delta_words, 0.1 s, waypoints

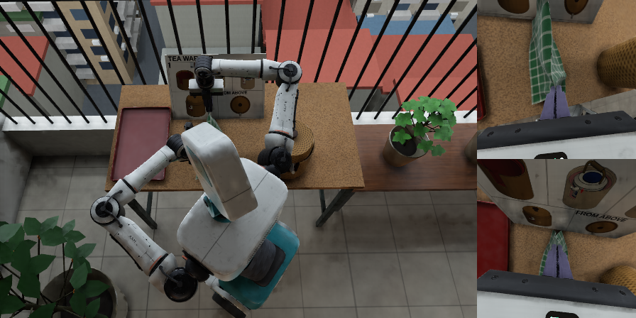R -130 1191 806, -1 100 0, 100 1 2, 2. L -125 1227 584, 31 92 24, 95 -32 1, 2. Base. Camera 1335, 0 90 43, 100 1 0

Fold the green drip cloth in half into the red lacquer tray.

R left 1 up 8 tipaway 0 open 1 L left 1 up 22 near 6 ccw 1 tipleft 9 close 1 B499500500
